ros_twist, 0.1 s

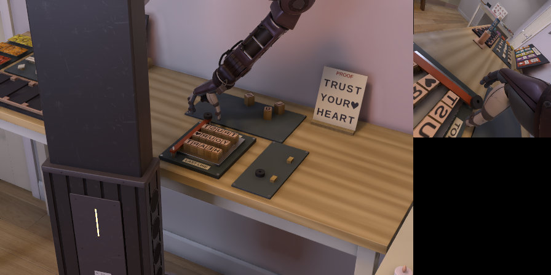R 266 -155 874, 0 0 -100, 26 96 0, 71, tips 13 -5 104, 20 79 105, 5 79 105, -8 34 53, -18 33 48. Base. Camera -1359 -616 1858, 81 23 -53, 27 -96 -1

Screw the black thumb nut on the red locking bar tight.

twist: {linear: {x: 0.004, y: 0.009, z: 0.004}, angular: {x: 0.00, y: 0.00, z: 0.00}}
gripper: {position: 0.068}
thumb: {thumb_x: 0.000, thumb_y: 0.000, thumb_z: 0.000}
index: {index_x: 0.000, index_y: 0.000, index_z: 0.000}
middle: {middle_x: 0.000, middle_y: 0.000, middle_z: 0.000}
ring: {ring_x: 0.001, ring_y: 0.000, ring_z: 0.011}
little: {little_x: 0.000, little_y: 0.000, little_z: 0.000}
cmd_vel: {linear: {x: 0.000, y: 0.000}, angular: {z: 0.00}}
